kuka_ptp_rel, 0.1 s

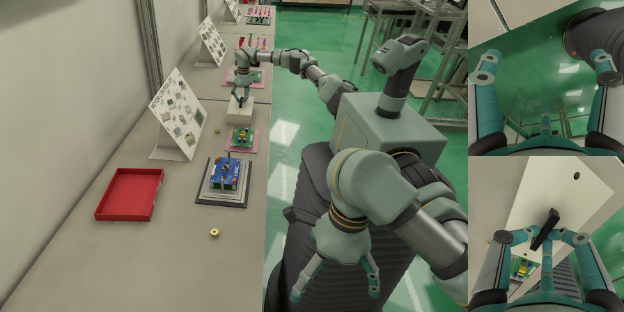R joints 115 83 -123 56 -115 103 -49, 347 -730 100, 0 0 -100, -98 18 0, 12, tips 0 -20 146, 8 8 143, -8 7 143. L joints 148 77 -113 121 -119 147 -101, 299 395 312, 0 0 -100, 0 -100 0, 142, tips 0 82 147, 71 -41 147, -71 -41 147. Torso joints 357. Base. Camera 504 694 823, -7 -79 -61, -100 7 1

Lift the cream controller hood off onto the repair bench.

R: PTP_REL {A1 -0.09, A2 -0.01, A3 0.00, A4 -0.05, A5 0.09, A6 -0.10, A7 0.01}
R: GRIP(17.7)
R: SET_thumb({thumb_x 0.0, thumb_y -1.2, thumb_z 0.1})
R: SET_index({index_x 1.6, index_y 0.4, index_z 0.0})
R: SET_middle({middle_x -1.1, middle_y 0.3, middle_z -0.2})
